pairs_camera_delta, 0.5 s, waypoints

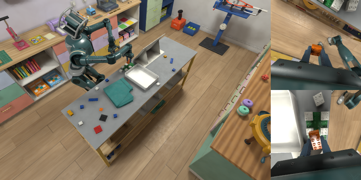R -76 -346 1794, -2 60 80, -86 -42 30, 30. L -270 -429 1837, -1 61 79, -51 68 -53, 30. Base. Camera 2114, 1 -60 -80

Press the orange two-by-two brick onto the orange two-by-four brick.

R: position x=+23 y=-11 z=+53 rotation rx=-0.2 ry=+7.8 rz=+9.3 grip=-8 | L: position x=+1 y=+0 z=+0 rotation rx=+0.1 ry=-0.1 rz=+0.1 grip=-8 | base forward=+0 left=+0 turn_left=+0.0
